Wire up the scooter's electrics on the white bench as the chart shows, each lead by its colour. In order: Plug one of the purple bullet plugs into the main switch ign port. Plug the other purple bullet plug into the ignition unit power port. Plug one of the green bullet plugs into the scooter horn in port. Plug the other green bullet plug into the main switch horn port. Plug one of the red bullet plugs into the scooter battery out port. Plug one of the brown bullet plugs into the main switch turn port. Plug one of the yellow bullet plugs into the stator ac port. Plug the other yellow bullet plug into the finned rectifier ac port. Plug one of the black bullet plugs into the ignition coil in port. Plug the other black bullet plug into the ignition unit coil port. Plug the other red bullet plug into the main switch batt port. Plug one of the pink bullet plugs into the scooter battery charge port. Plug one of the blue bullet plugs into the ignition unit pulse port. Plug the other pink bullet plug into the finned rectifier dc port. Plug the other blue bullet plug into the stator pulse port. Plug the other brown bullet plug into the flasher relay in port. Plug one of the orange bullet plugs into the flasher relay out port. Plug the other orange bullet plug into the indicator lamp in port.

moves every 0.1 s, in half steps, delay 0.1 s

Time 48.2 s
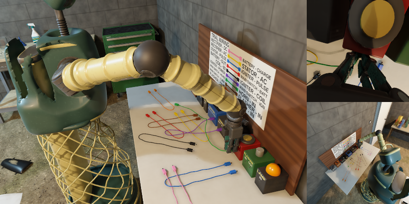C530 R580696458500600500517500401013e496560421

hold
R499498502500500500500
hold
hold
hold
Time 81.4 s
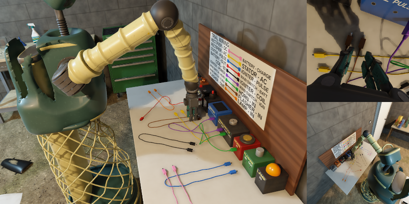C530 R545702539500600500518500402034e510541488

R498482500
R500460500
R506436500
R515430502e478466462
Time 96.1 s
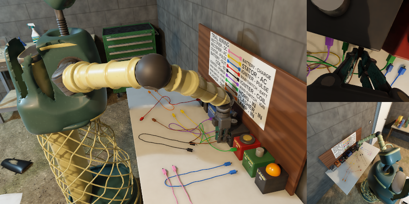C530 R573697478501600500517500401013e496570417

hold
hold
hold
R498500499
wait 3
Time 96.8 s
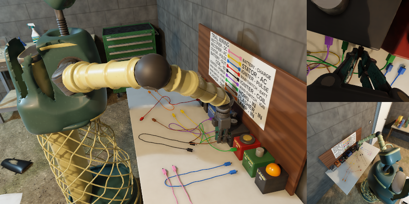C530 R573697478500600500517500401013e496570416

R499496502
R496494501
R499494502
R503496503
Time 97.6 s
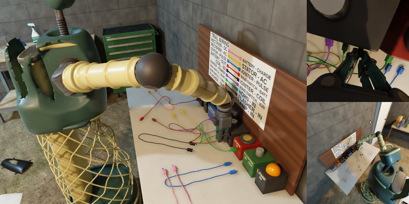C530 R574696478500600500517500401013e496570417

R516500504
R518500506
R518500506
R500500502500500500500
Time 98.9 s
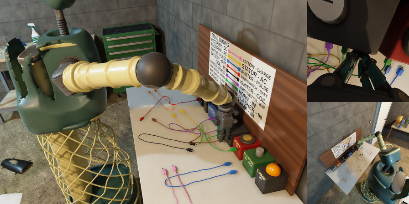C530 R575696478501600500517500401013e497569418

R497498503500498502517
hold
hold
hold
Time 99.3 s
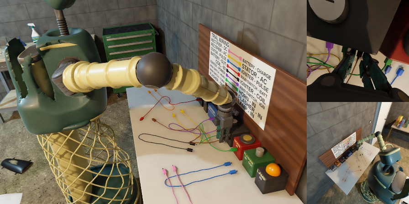C530 R575696479500600500517500401030e497570418

R498490500
R492474502
R475464517500500500504
R452462537e484470494
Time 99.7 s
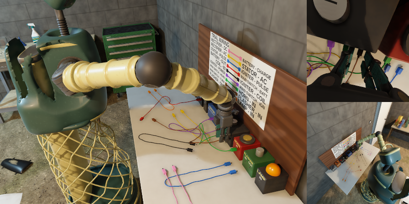C530 R574693479500600500517500402030e495566417

R433466562500488500500e490470502
R426478583498466500500e499472513
R432488598498448500500e516482531
R445496607500438500500e525488543
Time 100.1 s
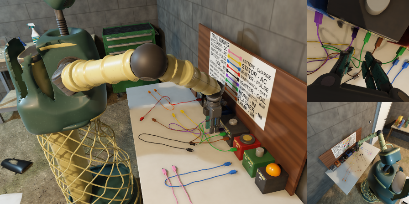C530 R559687494500600500534500406034e495561420

R453500609500432502500e532494552
R458500610500426502500e538504561
R459502607500426500500e536502561
R461502607500426500500e537506565
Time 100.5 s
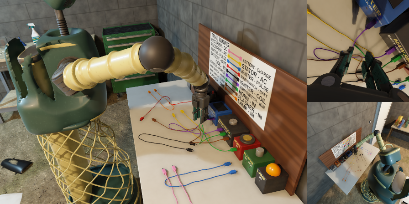C530 R550687518500600499577500436034e503560433

R461500607500426500500e536506567
R461500607502426500500e532504570
R462504609502428501500e534510576
R460510609500430502500e535518580
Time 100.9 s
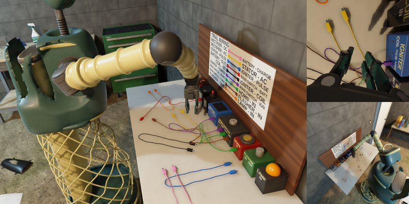C530 R541687541500600500599500488034e511561450

R463522600500436500500e533522580
R471542580502448500500e528532571
R482552552502464500500e523538552
R491554523502478500500e517538527
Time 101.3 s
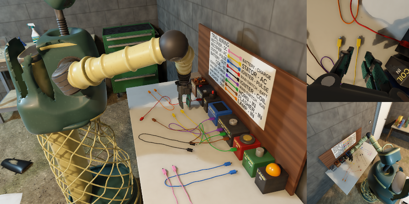C530 R534694561500600499595500532034e518568466

R499542504502488500500
R501524498
R500508498
R498502500
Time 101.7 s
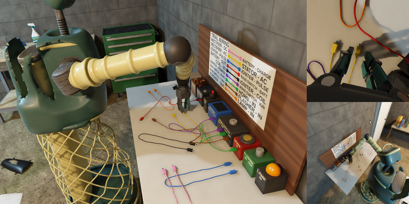C530 R534701563500600500592500540034e519572467

R500502500
hold
hold
hold
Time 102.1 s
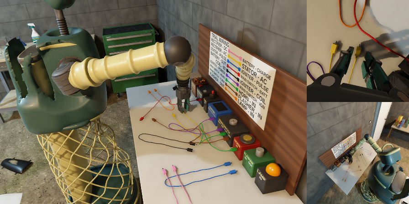C530 R534702563500600500592500539034e519572467

R500500498500498500490
R502500493500494500500
R504502491500492500500
R506502490500492500500
R506502490500492500500
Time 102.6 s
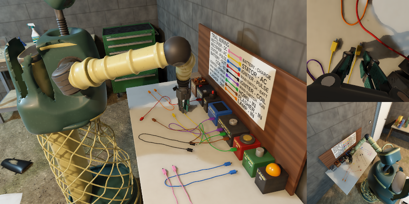C530 R534702561500600500590500544024e519572466

R504502491500490500500
R504502491500490500500
R504504493500492500500
R501508498
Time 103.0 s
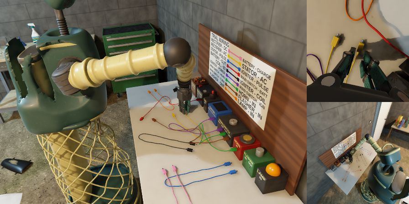C530 R536703559500600500587500550024e519572464

R500510500
R500510500e502510501
R498510500e502510501
R498512500e502510501
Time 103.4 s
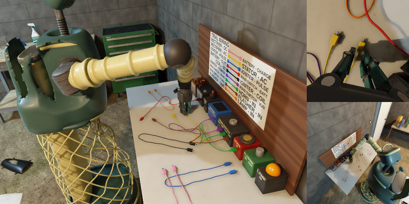C530 R536705559500600500586500551024e519574464

R500512500e502510501
R500510500
R500510500
R500500500
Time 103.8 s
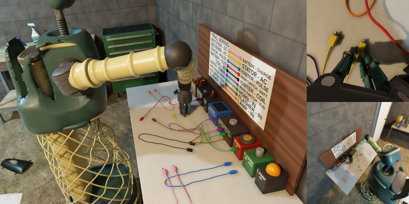C530 R536707559500600500586500551024e519575465

hold
hold
hold
hold
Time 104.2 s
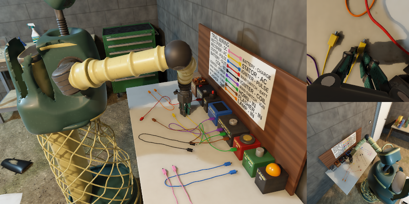C530 R536707559500600500586500551024e519575465

hold
R500500500500500500476
hold
hold
hold
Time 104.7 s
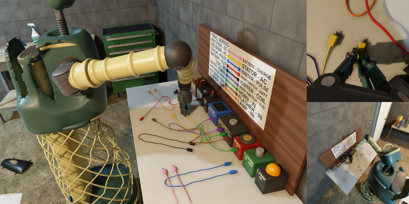C530 R536707559500600500586500551013e519575465

R498494500
R498478500
R499458502500506500500
R499430511500528500500e488460493
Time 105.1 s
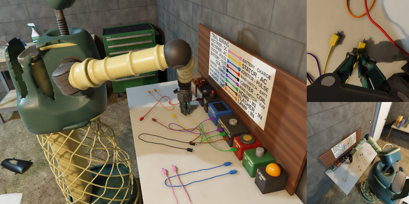C530 R536702559500600500587500549013e518572464

R500412525500550500500e486448503
R499424552498566500500e493450537
R499446579498574500500e501464570
R499476593500576502500e506478587
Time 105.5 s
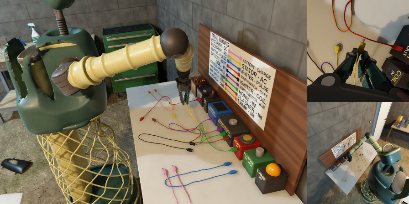C530 R536686569501600500600500504013e517562471

R499494593500576502500e507488593
R498504589500578500500e505496594
R498506589502578500500e501496595
R498508591502576500500e497498596
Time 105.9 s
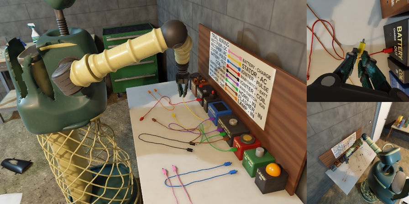C530 R536686589500600500585500448013e518560492

R503510594502576500500e496502596
R506518596500578500500e493510601
R508524597500576500500e491518601
R515532593501566498500e491530595
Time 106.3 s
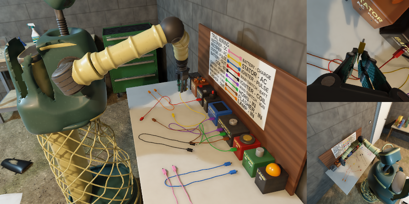C530 R537690610499600499542500409013e517563515

R525536580501552498500e492538582
R533530556502530500500e496538559
R535518532501512498500e501532529
R524508514e502520510
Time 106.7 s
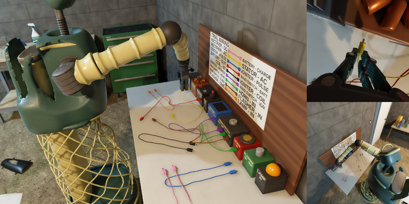C530 R544696624500600500517500401013e516571528

R513502503e501508504
R506500500
hold
hold
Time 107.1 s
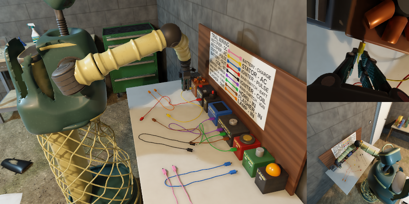C530 R545697625500600500517500402013e516572529

hold
hold
R501500498
R498500500
R500500500
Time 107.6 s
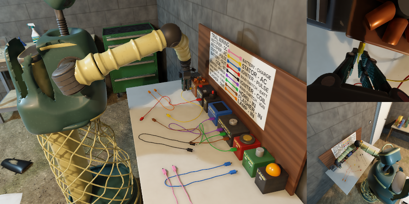C530 R545697625500600500517500401013e516572529

R504500501
R511500501
R515500500
R515500502500500500500
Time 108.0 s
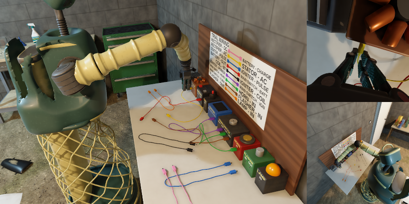C530 R546697625500600500517500401013e516573529

R519500501
R519500501
R500500500500500500500
hold
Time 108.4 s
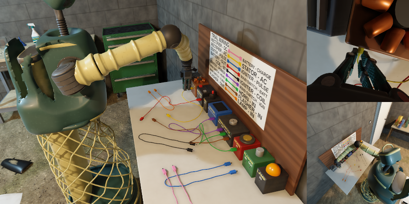C530 R547697626499600500517500401013e516574530

hold
R501500498
hold
hold
R501500498500500498500
